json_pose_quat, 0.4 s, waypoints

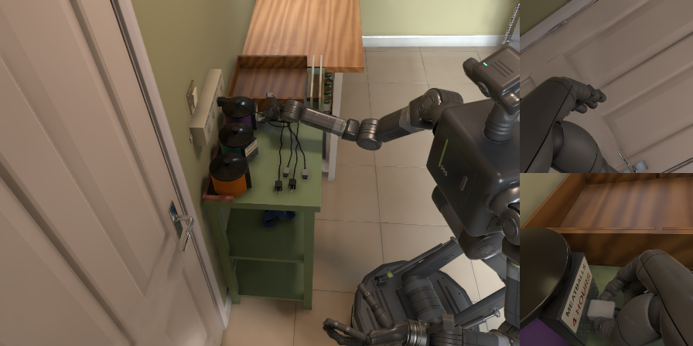R 503 -678 890, 67 -22 -71, -37 -93 -6, 6, tips 11 32 123, 16 63 125, 6 45 63, -10 43 56, -22 42 51. L 474 300 1142, 55 -82 16, -83 -56 -2, 96, tips 15 12 123, 21 -106 124, 4 -106 125, -13 -107 122, -28 -104 102. Base. Camera 675 698 2056, -7 -68 -73, -98 18 -7
{"right": {"position": [0.503, -0.678, 0.890], "rotation": [0.044, 0.906, -0.186, 0.378], "gripper": 0.006, "thumb": [0.011, 0.032, 0.123], "index": [0.016, 0.063, 0.125], "middle": [0.006, 0.045, 0.063], "ring": [-0.010, 0.043, 0.056], "little": [-0.022, 0.042, 0.051]}, "left": {"position": [0.474, 0.300, 1.142], "rotation": [0.350, 0.568, -0.310, 0.678], "gripper": 0.096, "thumb": [0.015, 0.012, 0.123], "index": [0.021, -0.106, 0.124], "middle": [0.004, -0.106, 0.125], "ring": [-0.013, -0.107, 0.122], "little": [-0.028, -0.104, 0.102]}, "base": [0.000, 0.000, 0.000]}

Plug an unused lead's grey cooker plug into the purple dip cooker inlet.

{"right": {"position": [0.500, -0.678, 0.890], "rotation": [0.043, 0.906, -0.182, 0.381], "gripper": 0.000, "thumb": [0.017, 0.053, 0.116], "index": [0.019, 0.042, 0.117], "little": [-0.021, 0.042, 0.051]}, "left": {"position": [0.476, 0.299, 1.141]}, "base": [0.000, 0.000, 0.001]}
